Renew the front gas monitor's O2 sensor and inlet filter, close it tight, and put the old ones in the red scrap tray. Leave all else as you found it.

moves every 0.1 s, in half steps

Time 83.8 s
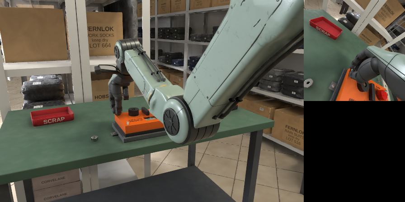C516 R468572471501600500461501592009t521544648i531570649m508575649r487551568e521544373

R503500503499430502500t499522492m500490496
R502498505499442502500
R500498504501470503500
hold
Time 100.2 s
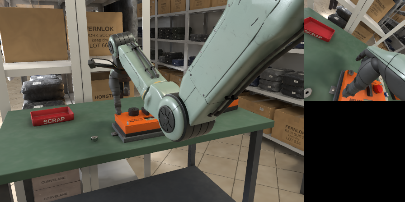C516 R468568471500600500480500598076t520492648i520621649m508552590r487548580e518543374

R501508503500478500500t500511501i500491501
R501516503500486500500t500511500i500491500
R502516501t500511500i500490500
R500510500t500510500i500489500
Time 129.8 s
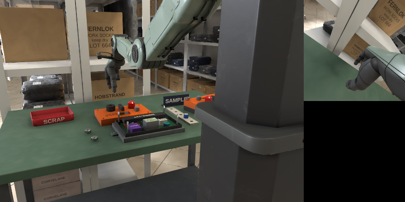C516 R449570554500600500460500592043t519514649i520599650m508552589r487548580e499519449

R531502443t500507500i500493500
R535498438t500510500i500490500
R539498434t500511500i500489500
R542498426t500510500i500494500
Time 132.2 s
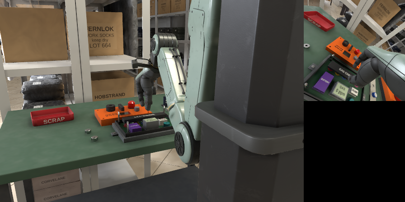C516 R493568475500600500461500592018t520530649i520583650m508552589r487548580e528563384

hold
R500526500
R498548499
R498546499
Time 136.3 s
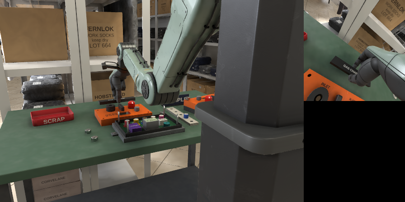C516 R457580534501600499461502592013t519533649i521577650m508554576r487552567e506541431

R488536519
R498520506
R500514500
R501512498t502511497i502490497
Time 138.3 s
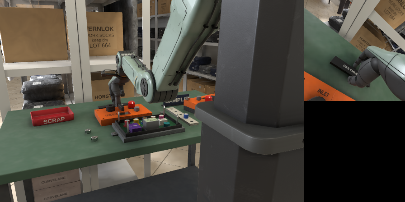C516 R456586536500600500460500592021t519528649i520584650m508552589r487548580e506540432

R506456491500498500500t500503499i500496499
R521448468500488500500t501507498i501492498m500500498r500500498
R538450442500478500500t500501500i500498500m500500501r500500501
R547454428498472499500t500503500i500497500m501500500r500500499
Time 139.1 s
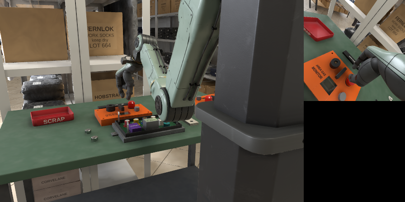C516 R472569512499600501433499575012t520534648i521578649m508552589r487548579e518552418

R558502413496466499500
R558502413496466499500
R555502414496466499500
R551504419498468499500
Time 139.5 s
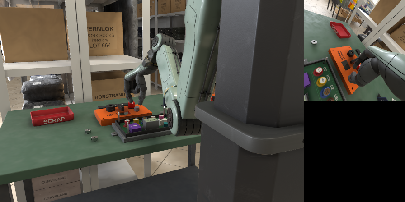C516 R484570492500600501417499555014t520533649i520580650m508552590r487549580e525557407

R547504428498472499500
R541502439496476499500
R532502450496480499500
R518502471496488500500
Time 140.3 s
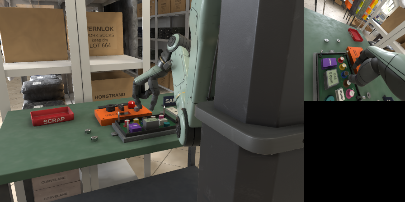C516 R494570477500600500407500537014t520533649i520580650m508552590r487549580e529560399

hold
hold
R498534493
R494564487
R495558490
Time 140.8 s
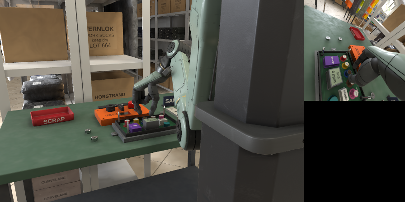C516 R493577476500600499407500537014t520533649i520580650m508552590r487549580e530562395

R500538496
R500522500
R500512500
R500504500
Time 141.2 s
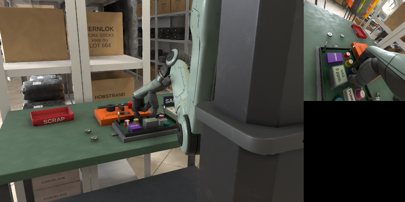C516 R493583475500600500407500537014t520533649i520579650m508552590r487549580e530562392

hold
Rt500502500i500499500
Rt500506500i501496500
hold
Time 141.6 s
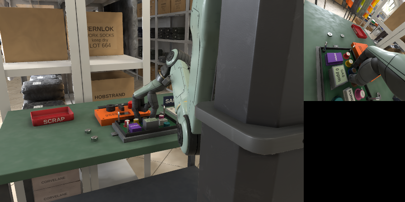C516 R493583475500600500407500537010t520535649i521578650m508552590r487549580e530562392

Rt500505500i500496500
Rt500505500i500496500
Rt500505500i500496500
Rt500501500i500499500
Rt501513496i502488496m500500498r500500498
Rt502525491i504476491m500499496r500500496
Rt504533486i506468486
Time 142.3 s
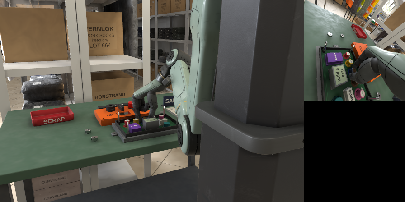C516 R493583475500600500407500537003t520540649i521574650m508552588r487549578e530562392

Rm500500496r500500496
Rt504533486i506468486m500500496r500500497
Rm500500496r500500497
Rm500500496r500501497
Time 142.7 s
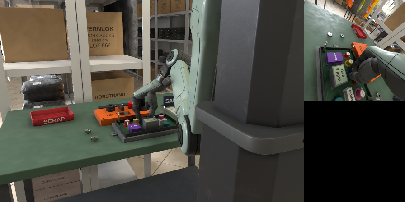C516 R493583475500600500407500537002t520541648i521573650m508552583r487549574e530562392

hold
R500502500499500497500m500500496r500501497
R497502501497500492500
R495500502495500485500m500501497r500501497
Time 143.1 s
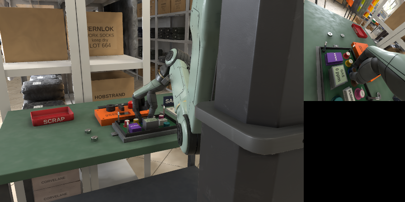C516 R493583475502600499407502537002t520541648i521573650m508552578r487550570e529562393

R495502502494500483500
R495502502493500484500
R495502502494500487500m500501499r500501499
R497500501495500491500
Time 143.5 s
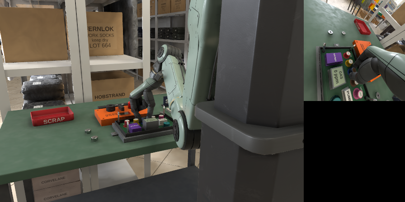C516 R493582476513599495408514537003t520541648i521573650m508553577r487551568e527561397

R503498499501500503500
R505494498506500513500
R505494498505500510500t503526490i504474490m500501499r500500499
Rt502518494i503481494m500501498r500501498
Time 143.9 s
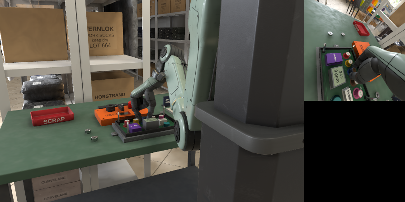C516 R493582475509600496408509537003t520541648i521573650m508554576r487552567e528561395

Rt502514495i503485495r500501499
hold
Rm500500501r500500501
hold
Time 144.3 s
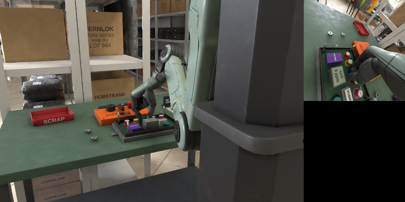C516 R493582476509600496408509537005t520540648i522573650m508555574r487553566e528561395

R501492498502500505500
R503478499505500515500
R500472500507500516500
R492470503
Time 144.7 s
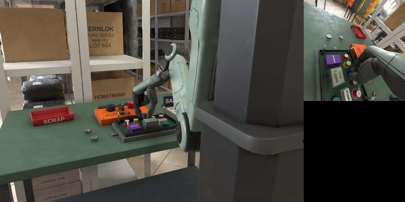C516 R493578476501600500407501537005t520540648i522573650m508555575r487553567e530562394

R467478508499504502500
R432488521498508499500
R407494528500510500500
R398494529500512500500t503517495i502483495r500499500
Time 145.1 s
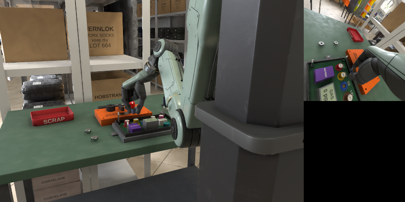C516 R480574480500600499409500542005t520540648i522573650m508555575r487553567e525560399

R397494528500512500500t503520494i503480493
R396494530502512501500t503523492i503477491
R395494532502512501500t503527490i504474489
R395494532501512503500t504530488i505471487
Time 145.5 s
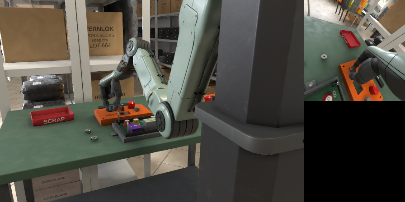C516 R457573486501600499413502550004t520541648i521573650m508555575r487552567e515556407

R394494529501512503500t504533486i506468486
R396494530504512501500
R395494532504514501500
R393494531502514501500
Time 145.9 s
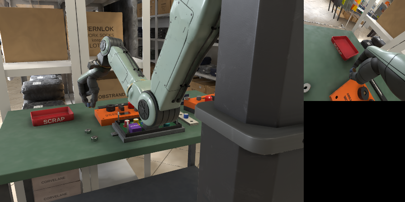C516 R433572493501600499419501558003t520541648i521573650m508555575r487552567e503550415

R394494529502512501500
R396494530501512503500
R413496526501510503500
R440496517504506501500
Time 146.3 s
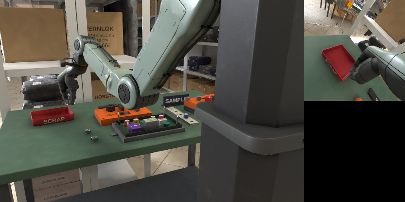C516 R411571499501600499424502565003t520541648i521573650m508555575r487552567e489540422

R461502511504506501500
R473510509
R482510508
R491504505t504529488i505471487
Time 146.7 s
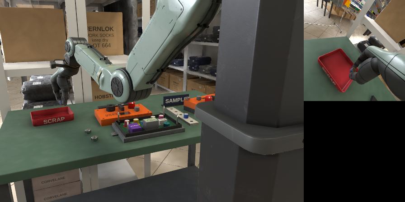C516 R404572501500600500426500567003t520541648i521573650m508555575r487552567e485537423

Rt504526490i505474489
Rt503519494i502480493m500500499r500501499
Rt503514496i499485495
Rt505514496i498485495
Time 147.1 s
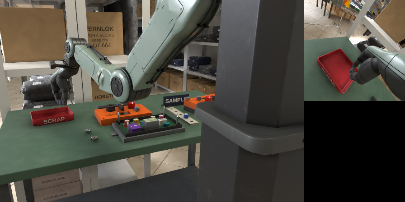C516 R404572501500600500426500567004t518540648i522573650m508555575r487552566e485537423

Rm500500501r500500501
hold
hold
R494528498500502500500
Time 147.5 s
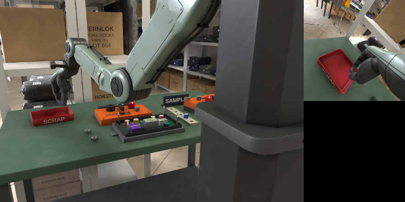C516 R404572502500600500426500567005t521540649i521573650m508555575r487552567e485537423

R489556496
R491558496t501517495i502484495r500499500
R496542499t502520493i503480493
R500526500t502524491i504477491
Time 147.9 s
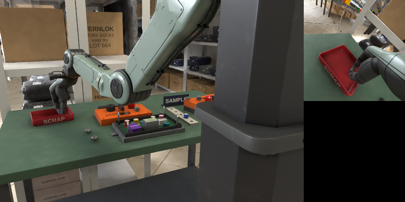C516 R402584501500600500426500568004t521540649i521573650m508555575r487552567e485538422

R502512501t501515495i502485495
R502504501t500505499i500495499
R500502500t500499500i500501500
hold
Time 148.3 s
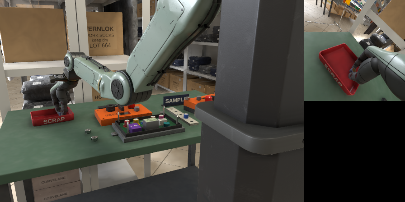C516 R402585501500600500426500568006t521539649i521575650m508555576r487552567e485538421

Rt500499500i500501500
Rt500499500
Rt500497500i499503500
Rt500493500i499506500m500498503r500499504
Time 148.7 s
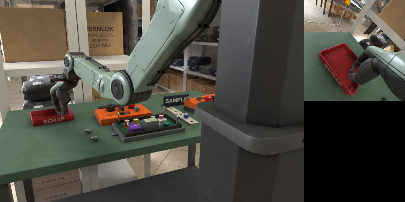C516 R402585501500600500426500568009t521537649i521576650m508555576r487552567e485538421

Rt499495500m500499504r500497507
Ri500503500m500499508r500497508
Rm500500505r500499507
Rt499500500m500497506r500500505
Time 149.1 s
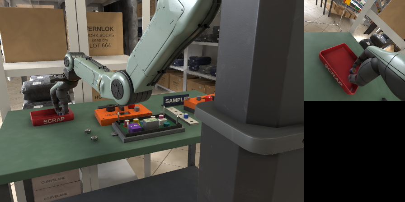C516 R402585501500600500426500568016t520532649i520581650m508553583r487548576e485538421

Ri500499500m500498505
Rr500500502
hold
R500496500m499501502
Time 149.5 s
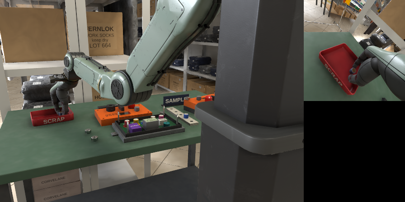C516 R402585501500600500426500568014t520532649i520581650m508551587r487549579e485538421

R500476500
R504456500
R518458498m500501501
R537472497
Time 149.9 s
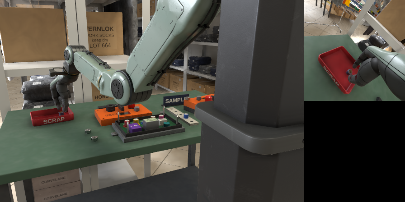C516 R404578501500600500426500568015t520532649i520581650m508552589r487549579e486538422

R570482497
R596486497
R609488495
R610488494
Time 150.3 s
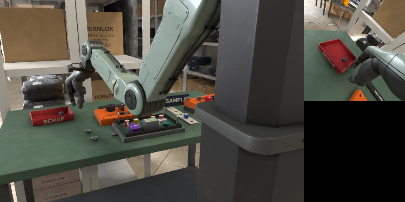C516 R423574500500600501426499568015t519532649i520581650m508552589r487549579e497546418

R609488495
R609488495
R607488495
R609490495
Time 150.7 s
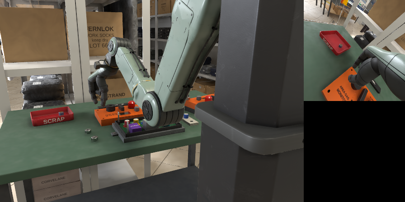C516 R447571499499600501426499568015t519532649i520581650m508552589r487549579e509552413

R609492495
R609494495
R608494497
R610494498
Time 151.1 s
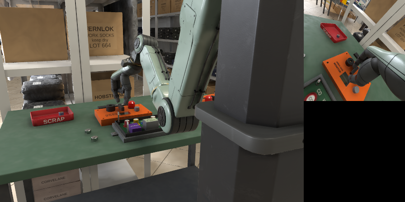C516 R471570498499600501426499568015t519532649i520581650m508552589r487549579e519556410

R611492496
R609492495
R609494495
R611496496
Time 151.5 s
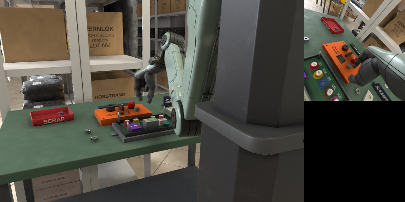C516 R496568497499600501426499568015t519532649i520581650m508552589r487549579e528557408

R611498496
R611502496
R609508495
R604514498498500499500
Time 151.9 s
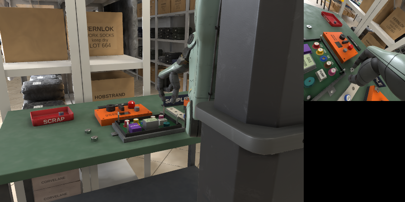C516 R520568496499600501426499568015t519532649i520581650m508552589r487549579e536558407

R582512498
R561508498
R550508498
R542506497
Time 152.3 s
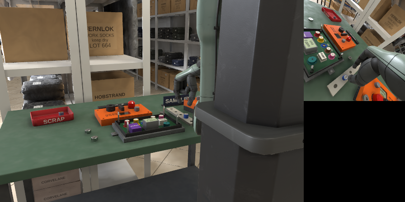C516 R536571495499600500426499567015t519532649i520581650m508552589r487549579e542557407

R524502499
hold
R500500500
hold
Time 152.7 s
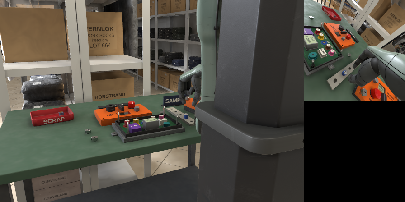C516 R539571495500600500426500567015t519532649i520581650m508552589r487549579e543557408

hold
hold
hold
R490506494
R482514486
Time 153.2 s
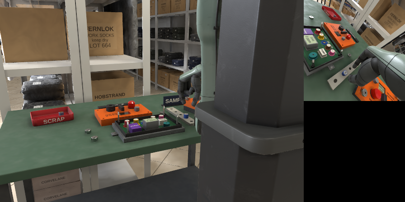C516 R538572495500600500426500568015t519532649i520581650m508552589r487549579e542557407

R487532489
R495548496
R500548500
R499534502
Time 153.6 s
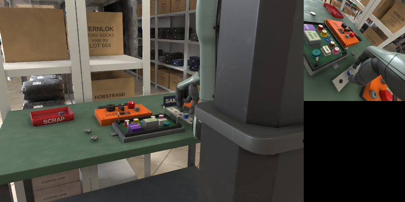C516 R536580493500600500426500567015t519532649i520581650m508552589r487549579e541559402

R500522500
R500512500
hold
hold
